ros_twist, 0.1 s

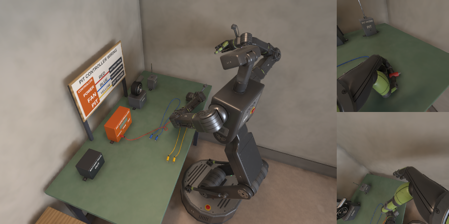R 344 -319 1249, 63 46 -62, 43 -88 -22, 96, tips 15 -12 123, 21 106 124, 4 106 125, -13 107 122, -28 104 102. L 427 -232 817, 7 -50 -86, -99 -10 -2, 1, tips 18 -34 106, 19 -57 108, 7 -44 65, -10 -41 58, -21 -40 53. Base. Camera -262 901 1963, 46 -54 -70, -76 -65 1

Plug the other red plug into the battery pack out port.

right_twist: {linear: {x: 0.000, y: 0.000, z: 0.000}, angular: {x: 0.00, y: 0.00, z: 0.00}}
right_gripper: {position: 0.096}
right_thumb: {thumb_x: 0.000, thumb_y: 0.000, thumb_z: 0.000}
right_index: {index_x: 0.000, index_y: 0.000, index_z: 0.000}
right_middle: {middle_x: 0.000, middle_y: 0.000, middle_z: 0.000}
right_ring: {ring_x: 0.000, ring_y: 0.000, ring_z: 0.000}
right_little: {little_x: 0.000, little_y: 0.000, little_z: 0.000}
left_twist: {linear: {x: 0.000, y: 0.000, z: 0.000}, angular: {x: 0.00, y: 0.00, z: 0.00}}
left_gripper: {position: 0.000}
left_thumb: {thumb_x: 0.002, thumb_y: -0.015, thumb_z: -0.006}
left_index: {index_x: 0.003, index_y: 0.010, index_z: -0.008}
left_middle: {middle_x: 0.000, middle_y: 0.000, middle_z: 0.000}
left_ring: {ring_x: 0.000, ring_y: 0.000, ring_z: 0.000}
left_little: {little_x: 0.000, little_y: 0.000, little_z: 0.000}
cmd_vel: {linear: {x: 0.000, y: 0.000}, angular: {z: 0.00}}
